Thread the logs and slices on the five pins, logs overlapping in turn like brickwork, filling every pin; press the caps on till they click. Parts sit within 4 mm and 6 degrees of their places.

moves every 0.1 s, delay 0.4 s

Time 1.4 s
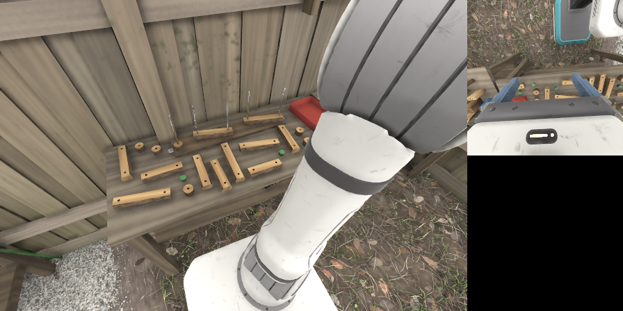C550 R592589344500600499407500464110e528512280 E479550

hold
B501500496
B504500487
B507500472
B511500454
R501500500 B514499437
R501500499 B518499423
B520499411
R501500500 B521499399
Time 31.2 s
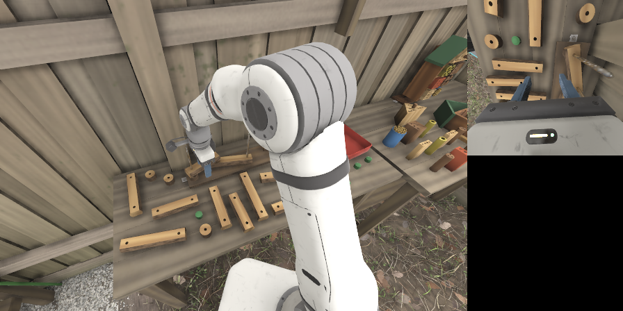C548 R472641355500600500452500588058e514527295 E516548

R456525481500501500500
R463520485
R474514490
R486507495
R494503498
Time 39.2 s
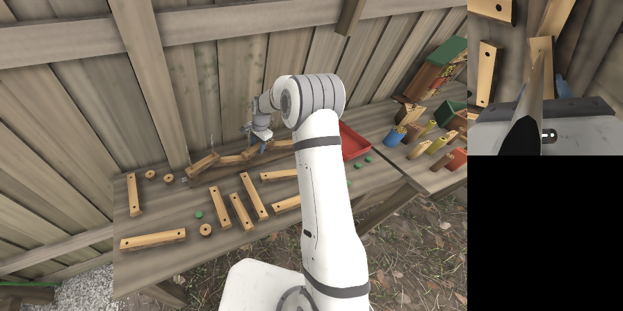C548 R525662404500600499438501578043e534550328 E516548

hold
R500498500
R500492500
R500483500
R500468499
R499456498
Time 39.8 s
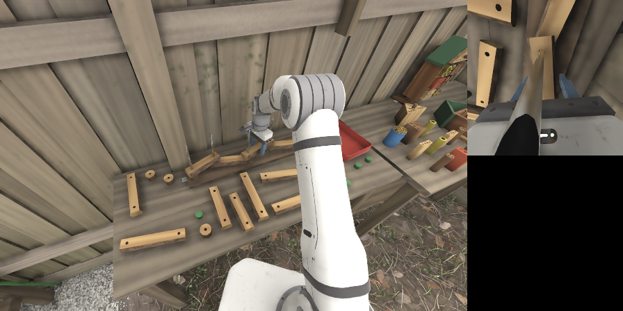C548 R525662404500600499438501578058e534550328 E516548

R492452491500499500500
R484458482500497500500
R473470471500494500500
R466482464500490500500
R462494459499485500500
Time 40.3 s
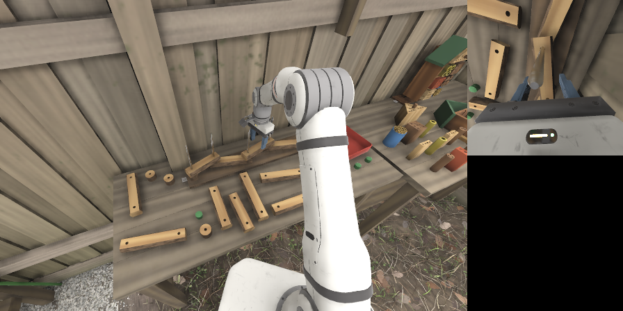C548 R525650404500600500438501578058e535545324 E516548

R462501458499482500500
R462507458499481500500
R462509459500481500500
R461510460500481500500
R460509461500481500500
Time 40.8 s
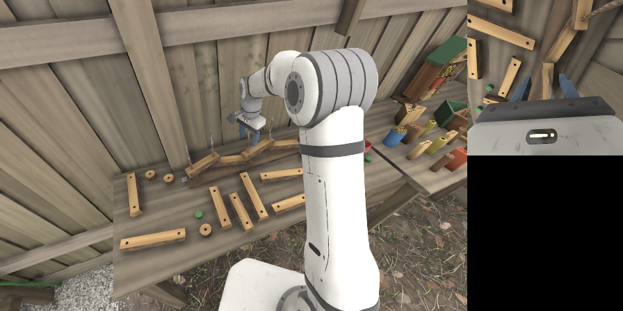C548 R511637389501600500427500569058e530533310 E516548

R458510463499481500500
R456510466499481501500
R453511471500481501500
R451511474500481500500
R448511479500481500500
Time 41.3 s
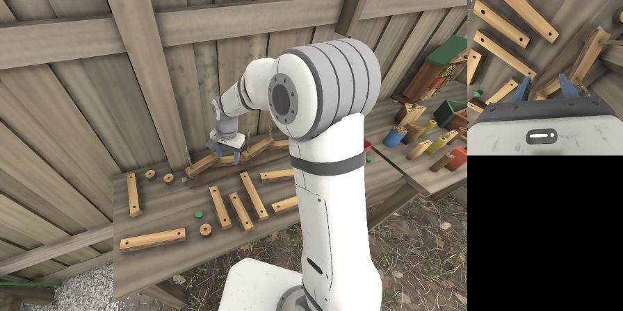C548 R491641368501600500408501540058e522528299 E516548

R447511484499481501500
R446511490499481501500
R445510494500481500500
R444510498500481500500
R444510501500481501500
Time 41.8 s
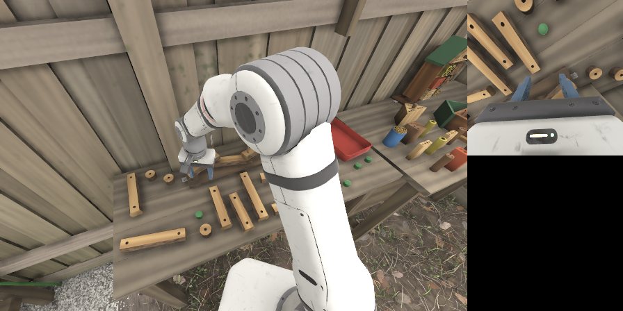C548 R467647353501600500400501507058e510529295 E516548

R444510503500484501500
R444510503500488501500
R444510503500492500500
R445510503500496500500
R447510504500498501500
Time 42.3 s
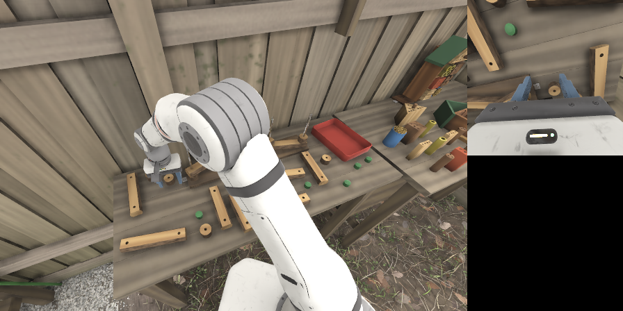C548 R438652350501600500404501472058e493540298 E516548

R451509503
R463506502
R476504501
R489501501
hold
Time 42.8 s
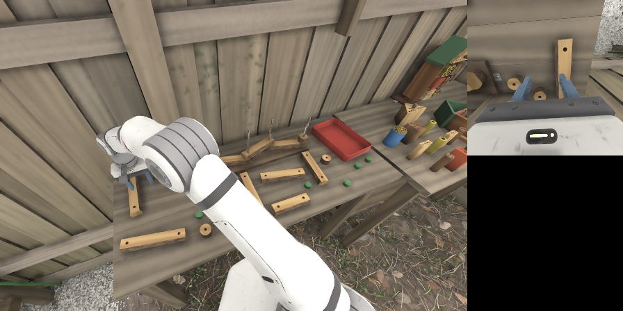C548 R409657352501600500409501460058e476559301 E516548

hold
hold
R500500500
R500501500
R500507500
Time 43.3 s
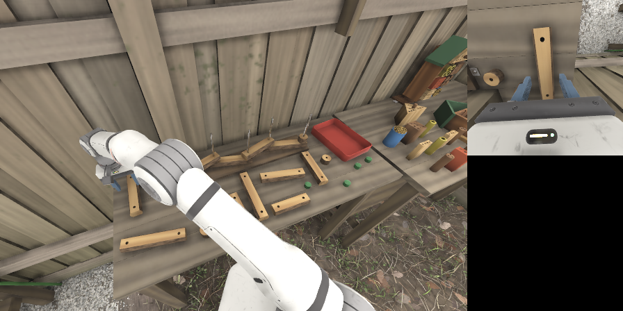C548 R398659352501600500409501459058e469570302 E516548

R500515500
R500526500
R500533500
R500529500
R500520500
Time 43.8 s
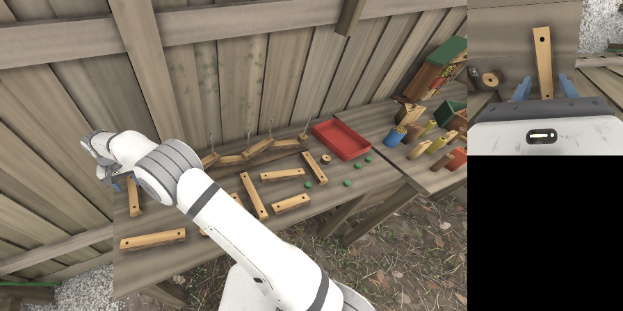C548 R398661353500600500409500460058e469570302 E516548

R500509500
hold
R500500500
hold
R500500500500500500473
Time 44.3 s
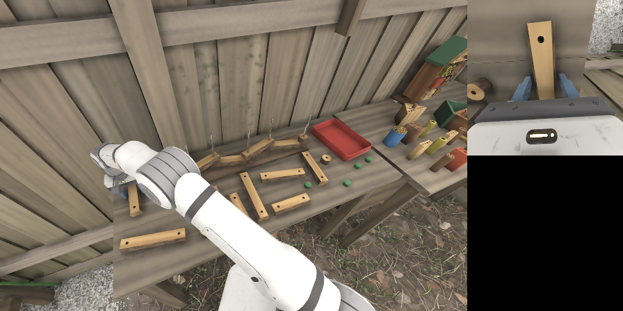C548 R398674353500600500409500459058e467577304 E516548

hold
hold
hold
hold
hold
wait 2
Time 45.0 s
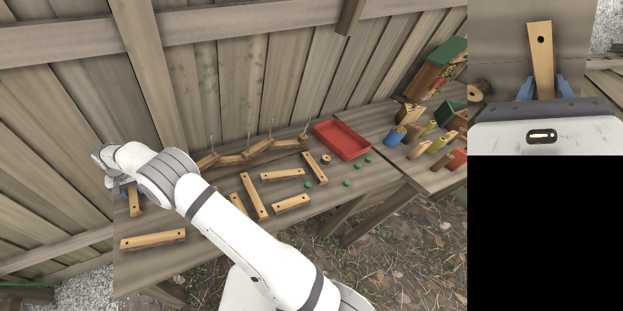C548 R398675353500600500409500460043e467577304 E516548

R500492500
R500482500
R502467500
R505455500
R516450501500498500500
R528453501500495500500
R538461501500490500500
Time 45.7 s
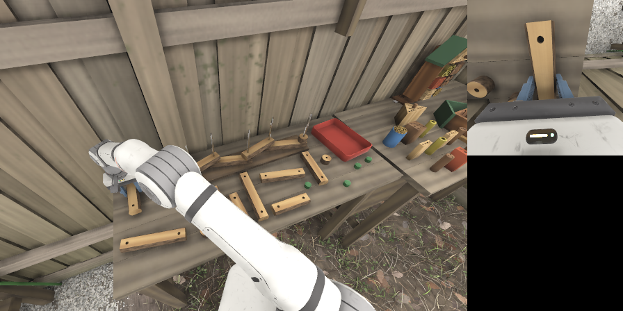C548 R398670353500600500409500459043e467575304 E516548

R543468501500485499500
R546474502500482499500
R546478502500481499500
R546481502500481499500
R546483502500480499500
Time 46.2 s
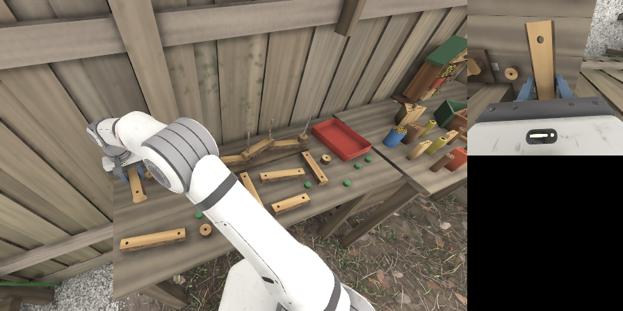C548 R410648353500600500413500450043e477557301 E516548

R546484502500480500500
R547484502499481500500
R546484501500481499500
R546484501500480499500
R546484501500480499500
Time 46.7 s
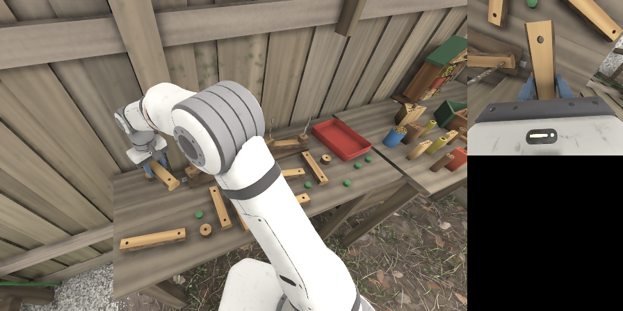C548 R434637354501600500436500423043e493539297 E516548

R546484503500481500500
R546485504500481500500
R546485505500481499500
R546485509500480499500
R544485515500481499500
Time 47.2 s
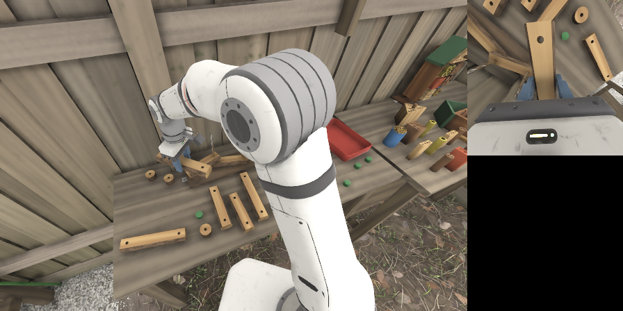C548 R458629355500600500466500406043e509528292 E516548

R543487524500482500500
R540489532500484500500
R533492542500489500500
R524495549500494499500
R514499552
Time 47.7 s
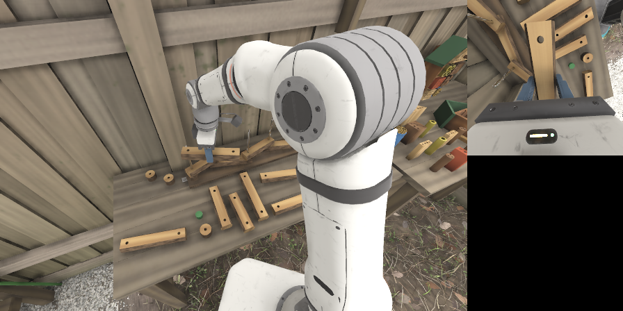C548 R482622360500600500500500400043e522522288 E516548

R507501549
R503501538
R501500524
R500500511
hold
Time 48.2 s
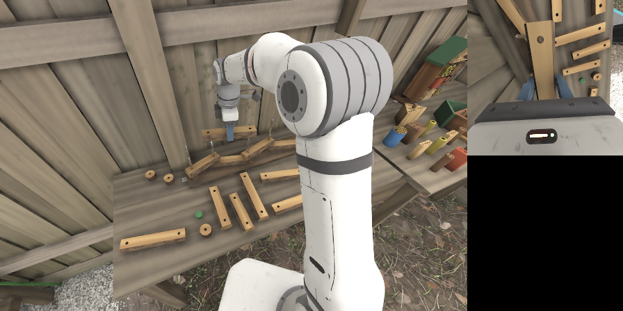C548 R495619383501600499514499401043e525527300 E516548

hold
hold
R500503500
R500508500
R500510500
R500509500
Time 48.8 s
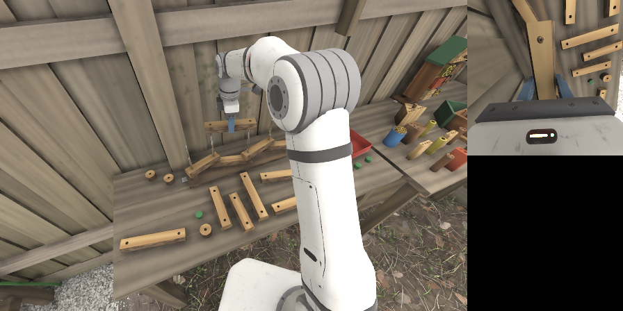C548 R495620392501600500514499401043e524533308 E516548

R500510499
R500513499
R500522500
R500532500
R500540500
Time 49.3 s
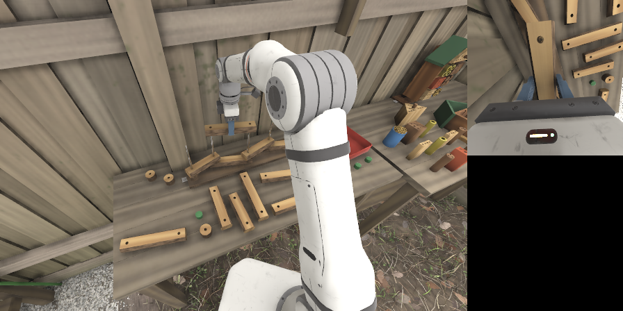C548 R495624392501600500514500401043e523534309 E516548

R500543500
R500543500
R500540500
R500531500
R500519500
